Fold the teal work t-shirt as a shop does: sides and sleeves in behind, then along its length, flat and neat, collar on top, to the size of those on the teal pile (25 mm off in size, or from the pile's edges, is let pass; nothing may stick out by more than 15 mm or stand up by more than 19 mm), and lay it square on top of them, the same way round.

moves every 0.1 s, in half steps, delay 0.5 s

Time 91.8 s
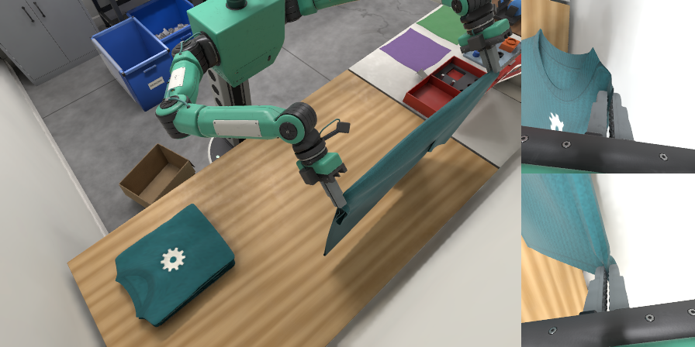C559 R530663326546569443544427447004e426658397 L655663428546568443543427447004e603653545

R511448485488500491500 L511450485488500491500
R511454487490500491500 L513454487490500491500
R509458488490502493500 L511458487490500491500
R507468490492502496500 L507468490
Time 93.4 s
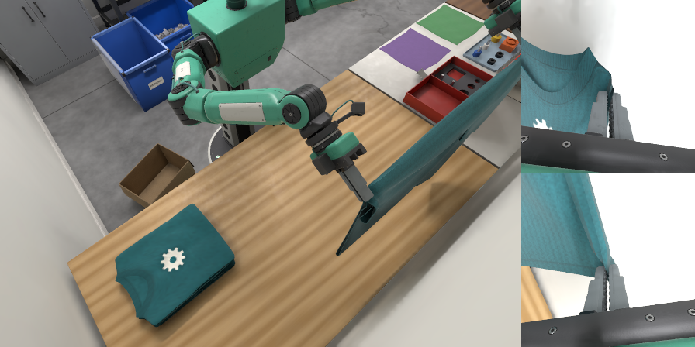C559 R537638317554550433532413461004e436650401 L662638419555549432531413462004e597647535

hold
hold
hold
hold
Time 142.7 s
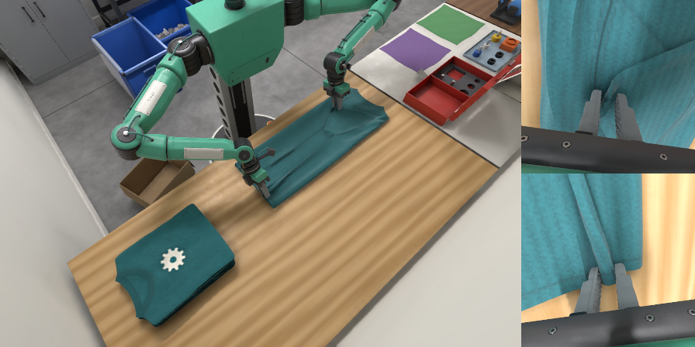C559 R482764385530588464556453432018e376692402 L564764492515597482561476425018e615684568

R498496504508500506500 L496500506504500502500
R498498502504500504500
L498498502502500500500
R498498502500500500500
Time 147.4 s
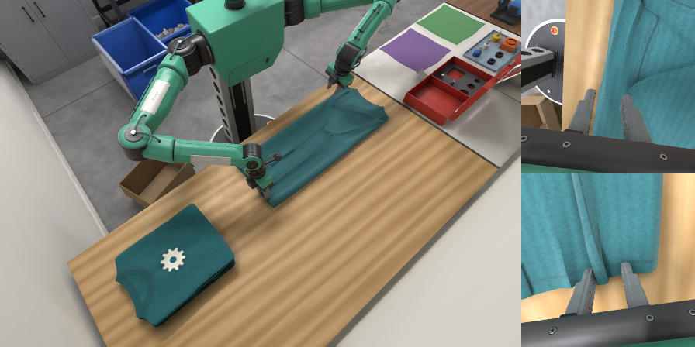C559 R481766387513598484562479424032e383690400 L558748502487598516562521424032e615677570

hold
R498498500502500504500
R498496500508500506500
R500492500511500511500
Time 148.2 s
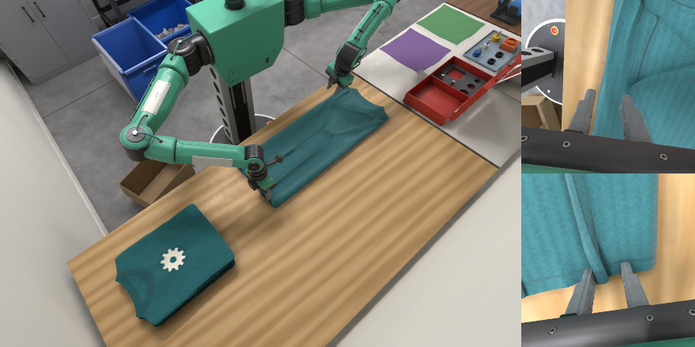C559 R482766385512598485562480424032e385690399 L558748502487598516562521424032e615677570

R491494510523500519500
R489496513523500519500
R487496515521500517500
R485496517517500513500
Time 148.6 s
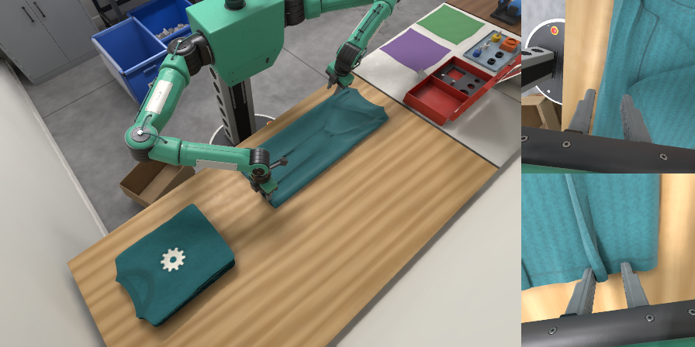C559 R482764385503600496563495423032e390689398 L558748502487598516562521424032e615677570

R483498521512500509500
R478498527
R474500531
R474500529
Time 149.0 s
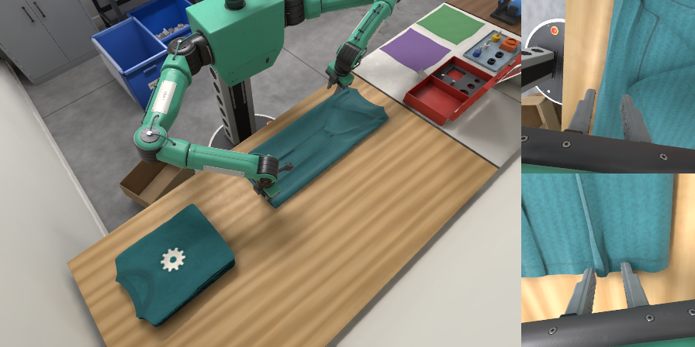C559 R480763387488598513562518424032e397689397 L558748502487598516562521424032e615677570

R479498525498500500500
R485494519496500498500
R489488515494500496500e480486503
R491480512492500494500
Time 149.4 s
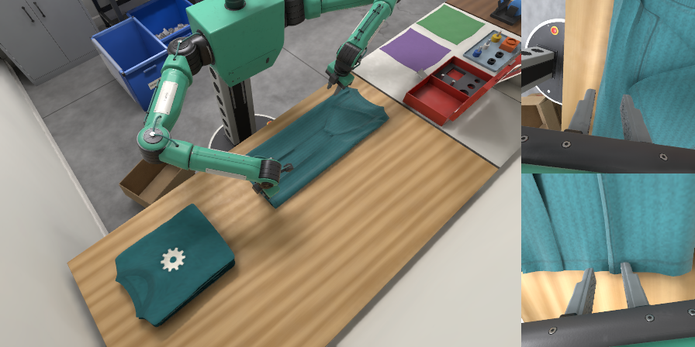C559 R477763391482596523560529426032e398690397 L558748502486598516562521424032e615677570

R491472510492500494500
R494464508492500494500
R494460508494500494500
R496460506494500494500
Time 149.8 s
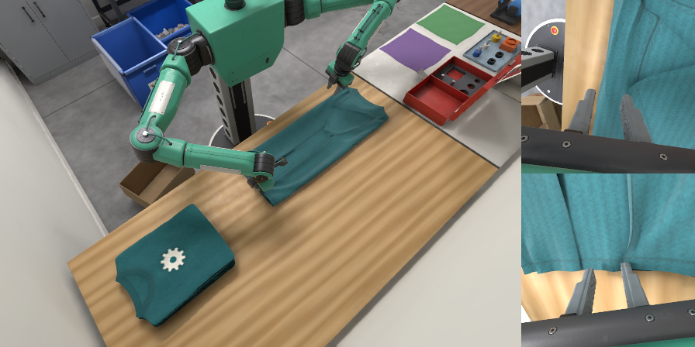C559 R473763396482596521561527425032e392690398 L558748502486598516562521424032e615677570

R498462504494500496500
R498470504496500498500
R498478502496500498500
hold
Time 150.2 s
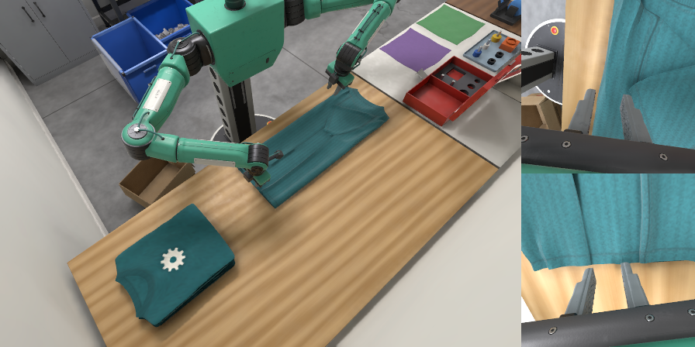C559 R471757398487598515562520424032e387686399 L558748502486598516562521424032e615677570

hold
hold
hold
hold
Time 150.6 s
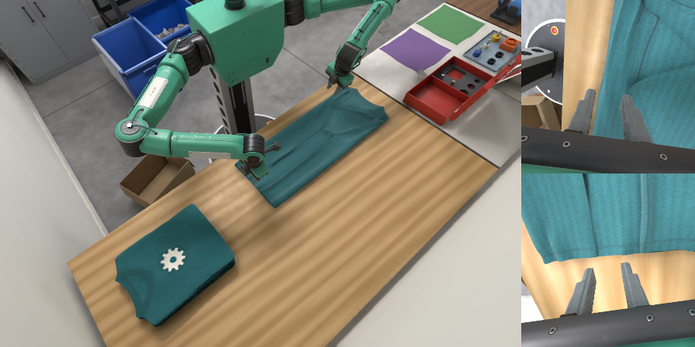C559 R471750399490599511563515423032e384683400 L558748502486598516562521424032e615677570

R498498500
hold
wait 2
B500500495
B499500481
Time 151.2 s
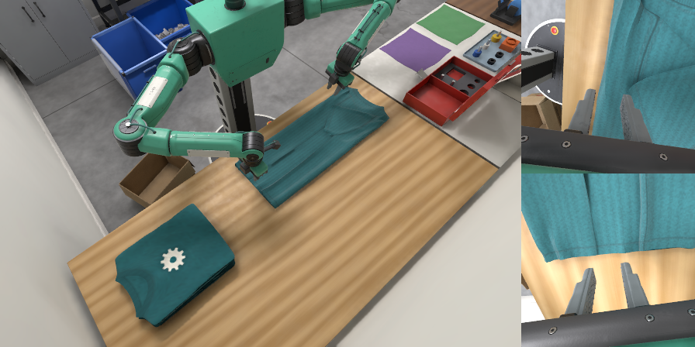C559 R470749399491599510563514423032e383683400 L558748502486598516562521424032e615677570

B498500464
B498499453
B498499454
B499499466
B499500484
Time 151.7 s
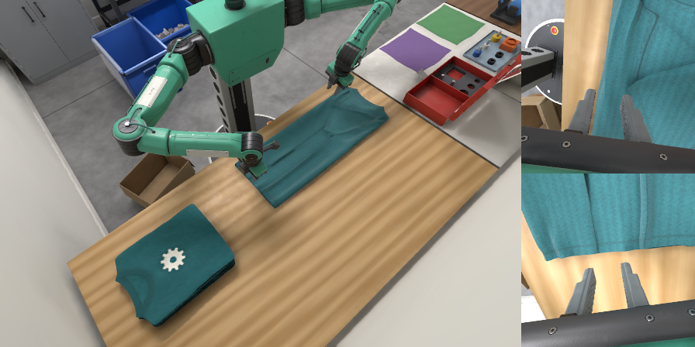C559 R469749399491599510562514423032e383683400 L558749501487598516561521423032e615677569

hold
hold
hold
hold
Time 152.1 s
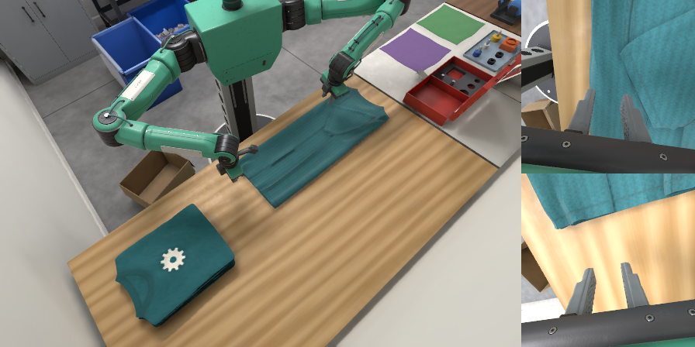C559 R449749398492599511551514415032e365683411 L550748488489598518550521416032e616677550

R498498502500504500510 L497496488498504500510
R500496504498508500500 L496494472498508500500
R502496506496512498500 L493492453496512500500
R502496506496518498500 L490492439494518498500
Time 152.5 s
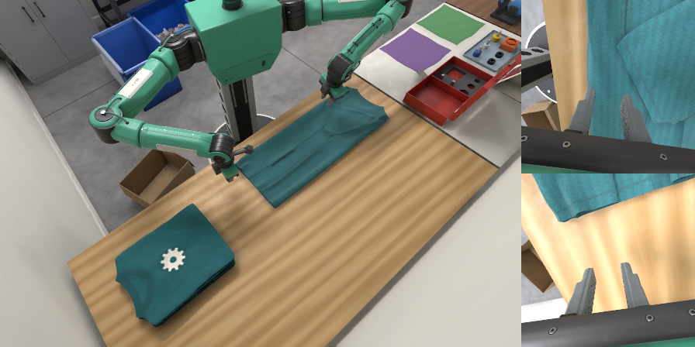C559 R447749399492599511550514415032e361683413 L549748487489598518549521415032e616677545

R500496508496522500500 L486490427492522498500
R501494510496524500500 L483490417492524498500e479484421
R503494512496524498500 L481490415492524500500
R503496512494526498500 L479490417492526500500
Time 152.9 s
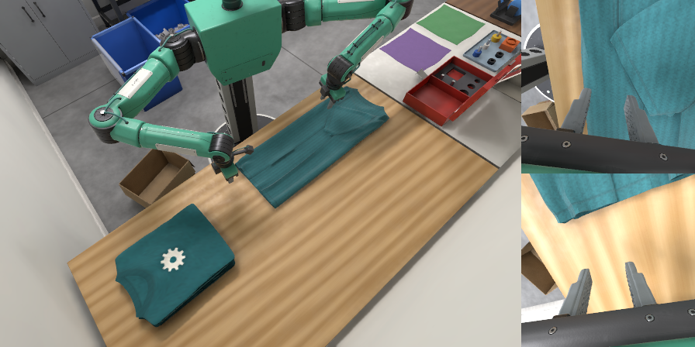C559 R447748399493599511547513412042e361683413 L549748483490598517546520413042e615677542

R503496512494526498500 L477492419490526497500
R503498510496526498500 L475496420490524497500
R505498510496526500500 L470496422492524500500e464494430
R505498512494524500500 L468496422492526500500
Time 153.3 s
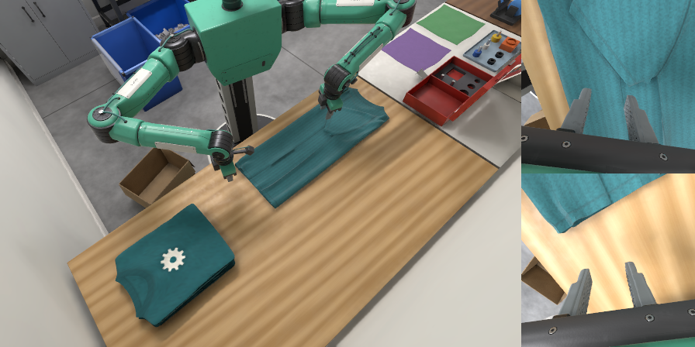C559 R448748401495600509532510406042e360683414 L546746466494599514531515406042e612675528

R505498512494524498500 L466496426490526497500
R505498512496526498500 L462498430490524497500
R505498514496526500500e508494496 L460498434490524499500
R507498514496524500500 L458498433492526500500
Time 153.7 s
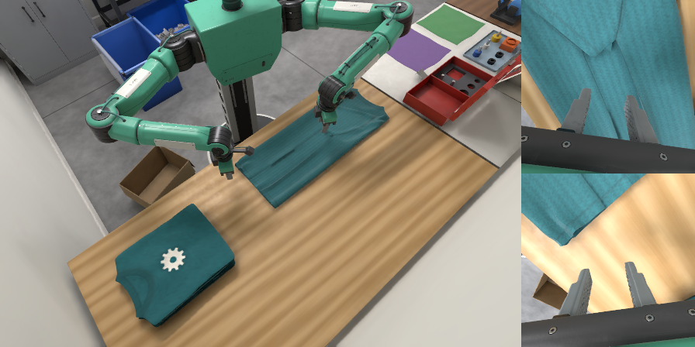C559 R448747402498600506512506401042e358683415 L541745448497600509513509401042e606674512

R507498514496526498500 L454498437494526500500
R507500514500528498500 L449502441498528498500
R507500514502530498500 L447502439500528498500
R509500517502530500500 L446502437500528500500e433508440
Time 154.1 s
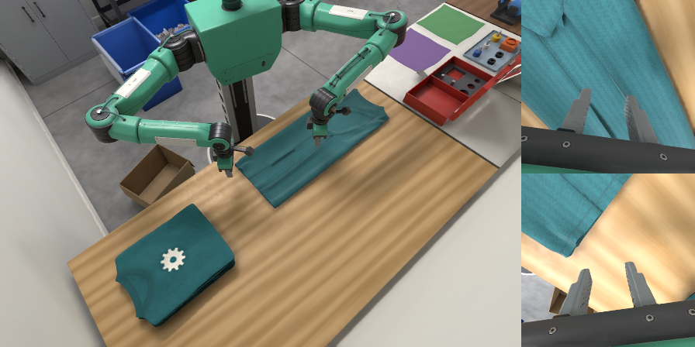C559 R450747405500600502493502400042e358683415 L533745432499600504494504400042e597673498

R509502519502528500500e510500495 L443504439500530500500e429510442
R511502519502528498500e510498497 L441506440500530498500e425512444
R511504519502528498500 L441508440500528498500
R511508519502530498500 L441512440502528500500
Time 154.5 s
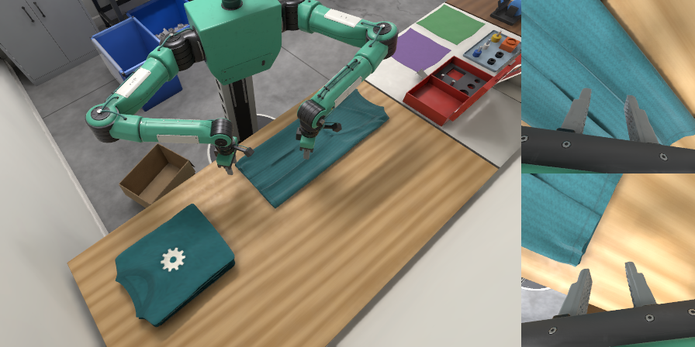C559 R451747407501600501473501404042e359682414 L523745417501600501473501404042e587674485

R513508519502530498500 L443514443502530500500
R513510517502528500500 L443516447500530498500
R513510517502528500500 L445518453500530498500e414518465
R513512515500528498500 L448518457500528500500
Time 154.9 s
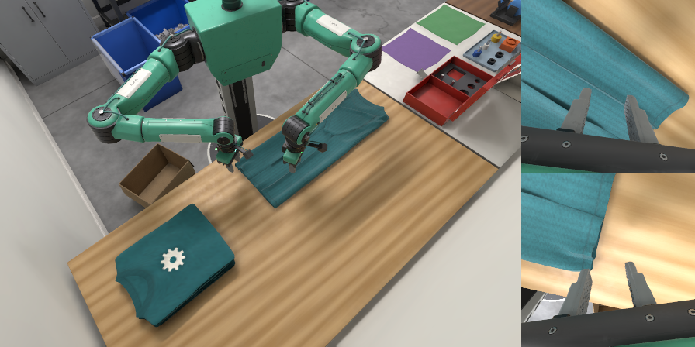C559 R453748411502600502453503412042e360682414 L510747403502600502453503412042e572676473

R513522515502524498500 L456526463500522500500
R511530513502516498500 L464532472500516498500
R510530509502510498500 L475530481500510498500
R506524506502506498500e508510496 L483524489500506500500
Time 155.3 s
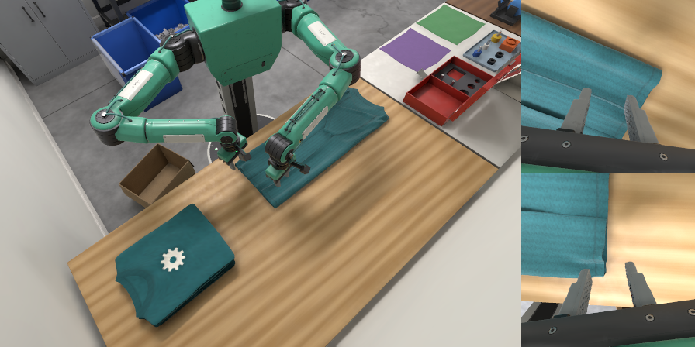C559 R456751414503600503435505424042e362683413 L498750391503600504435505425042e554681463

R504514506500504500500e506504496 L492512496
Re504500498
hold
hold
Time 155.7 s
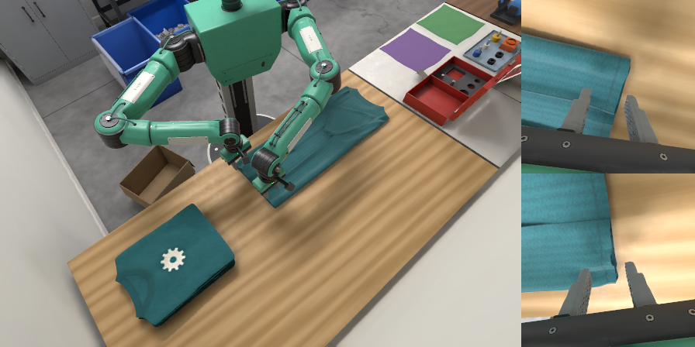C559 R458756416505600504424506435042e364686412 L489756383505600505424507436042e538686458

hold
hold
R502496502
L502496504
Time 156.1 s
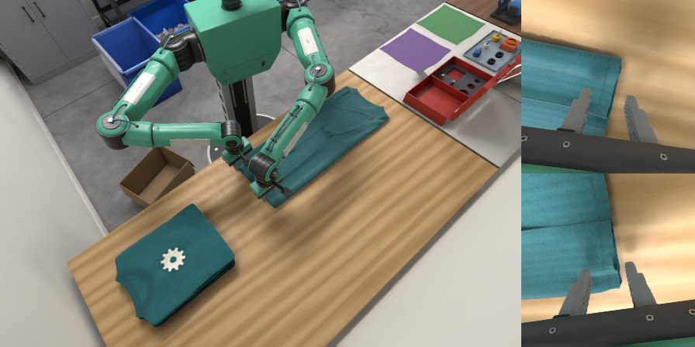C559 R459759417505600504422507437042e365688411 L487759382505600505423507437042e534689457

hold
L502498504
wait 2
R502500502 L502500504
R502504502 L502504504
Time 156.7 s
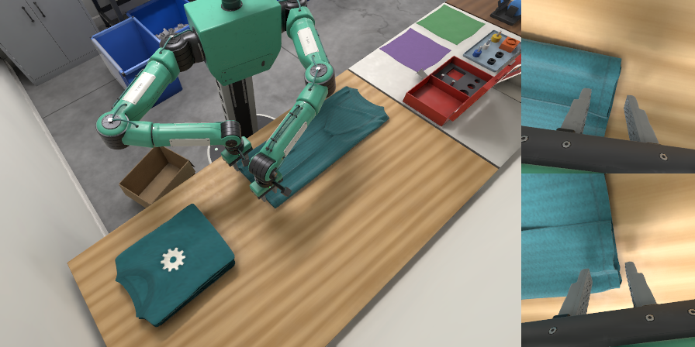C559 R459759417505600504422507437042e365687411 L487759382505600505423507437042e534689457

R504510504 L502510504
R504514504 L502514504
R504516504 L502516506500502498500
R504518502 L504518506
R504516502 L504518506
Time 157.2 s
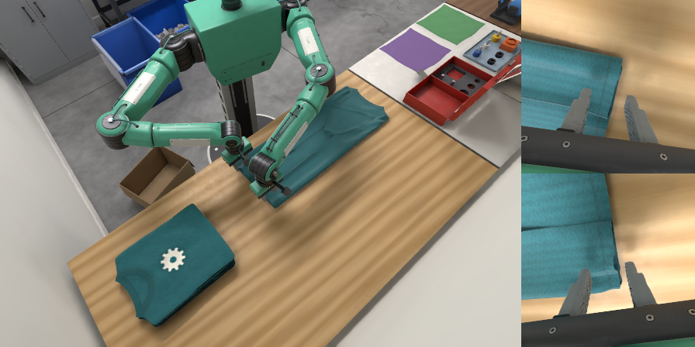C559 R459759416505600504422507437042e365687411 L487759382505600505423507437042e534689457

R502514502 L504516504
R502510504 L502510504
R502506504 L500506504
R502502502
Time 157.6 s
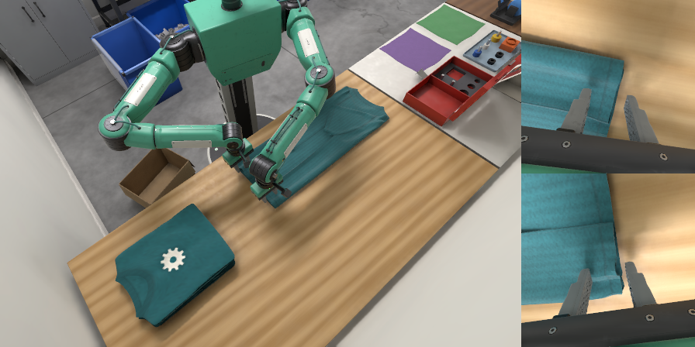C559 R460763417505600504422507437042e366689411 L487763382506600505422507438042e534690457

R502500502
hold
hold
L502498502
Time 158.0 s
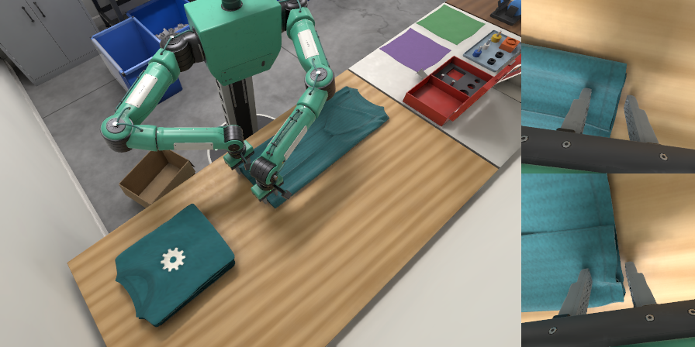C559 R460766417505600504422507437042e366691411 L488766383506600505422508438042e534693457

R500500502 L502500502
R500502502 L502502504
R502504502 L502504504
R502504504 L502504504
R502504504 L502504502
R500504502 L502504502
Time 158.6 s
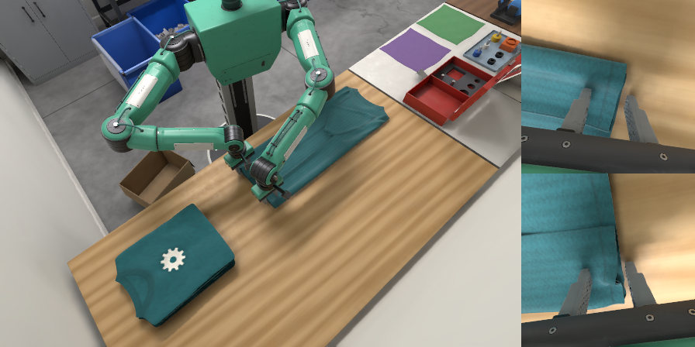C559 R460766417505600504422507437042e367691411 L488767383506600505422508438042e534693457

L500504504
L502504504
hold
hold
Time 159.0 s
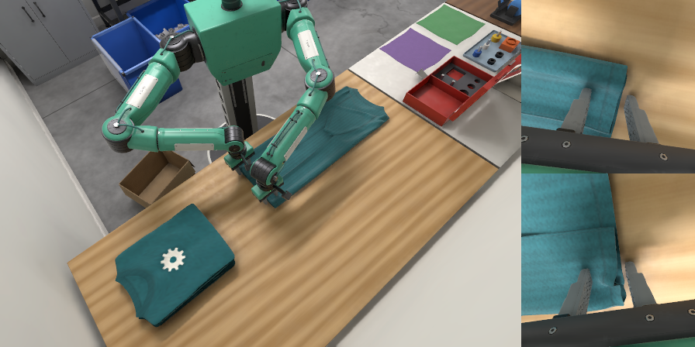C559 R460767417506600504422507437042e367692411 L488768383506600505422507438042e534694457

hold
R502504504502500500494 L502502504500500500494
R504504506 L504504504500500498500
R506502506502500498494 L506504506502500498490
R506502506502498498492 L506502506502500498500
R504504504502498498490 L506504506502500498492
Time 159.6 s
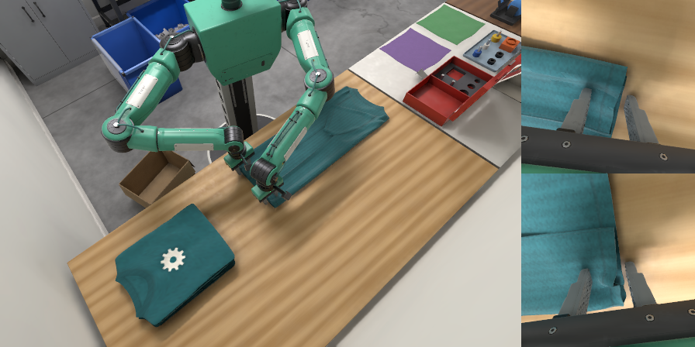C559 R460767417506600504422507437042e367692411 L488768383506600505422508438042e534694457

R506504506502500498495 L508504508502500498500
R506504506502502498497 L508502506502500498496
R506502506502500498500 L508502506502500496500
R506504506502500498492 L506504506502500496493
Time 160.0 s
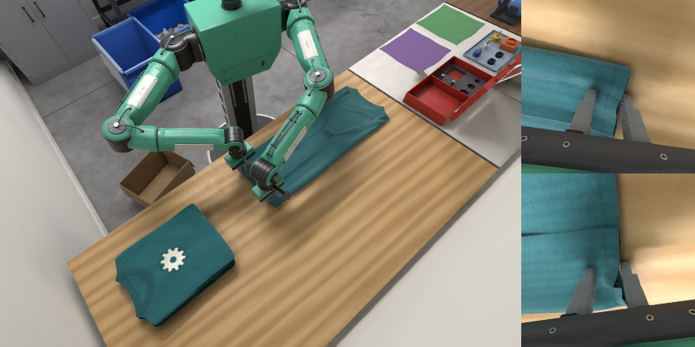C559 R461767418507600506423510437028e367692411 L489768383507600506422509438030e534694457

R506504508502500496500 L506504506
R506504508502500498494 L506504508502500498494
R506502508500500500494 L510502509502500498494
R506504506 L508504506500500500500
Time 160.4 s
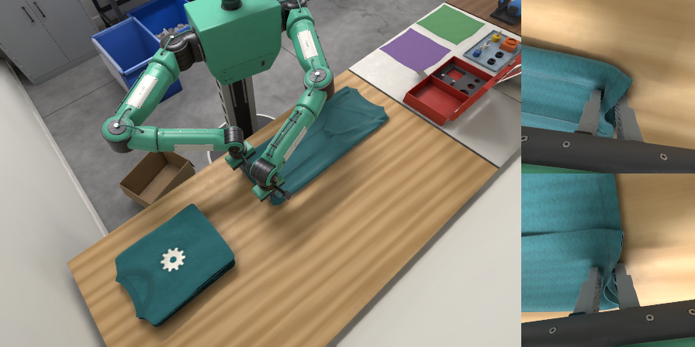C559 R462767418509599508423512438018e367693411 L490768384509599507422512438018e534694457

hold
L504502504
R502504504502500500490 L504502504500500500490
hold
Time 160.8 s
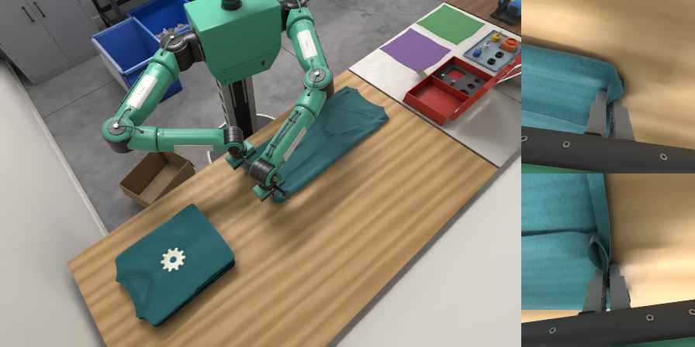C559 R463767419511599509423514438005e366693411 L490768385512599509423515438006e533694457

hold
hold
hold
R502502504
